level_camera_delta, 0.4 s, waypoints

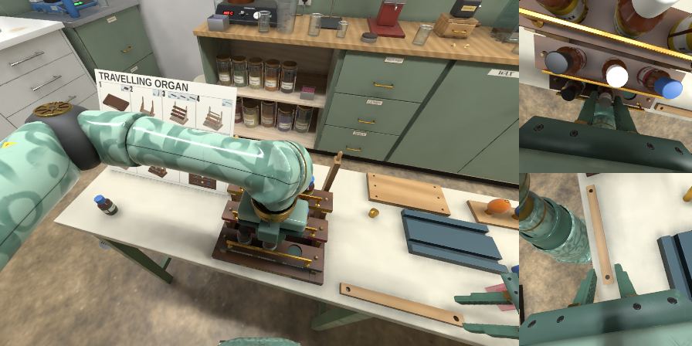R 390 462 46, -46 88 11, 24 0 97, 33. L 23 410 175, 1 100 0, 97 -1 -23, 29. Base. Head 0 50. Camera 518, 0 77 64, 100 0 0

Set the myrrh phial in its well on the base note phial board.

R500500500 L494481501500500500499 B500500500
